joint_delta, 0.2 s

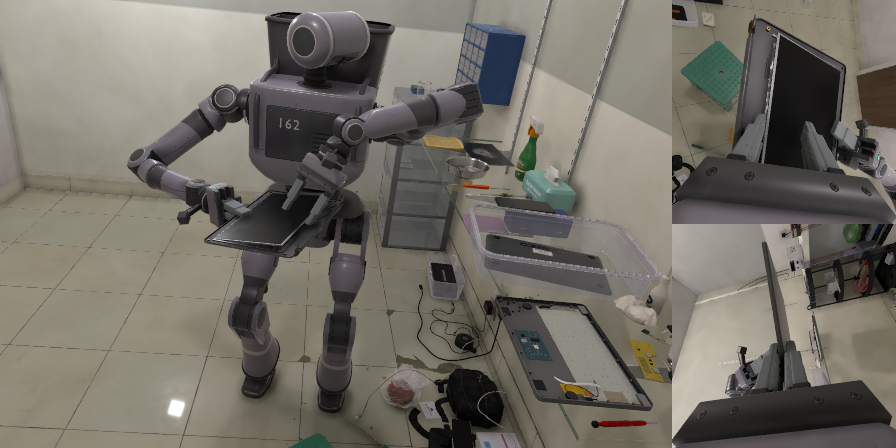R joints 34 46 -55 115 -42 -3 8, 484 -61 112, 61 79 11, 2 12 -99, 10. L joints 123 31 -116 101 -72 47 55, 504 68 154, 34 -40 -85, -23 -91 34, 50. Torso joints 322. Camera 1502 262 645, -89 -10 -45, -16 98 9

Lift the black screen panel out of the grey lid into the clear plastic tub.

R504491495497500498499490 L496515500521484461518498
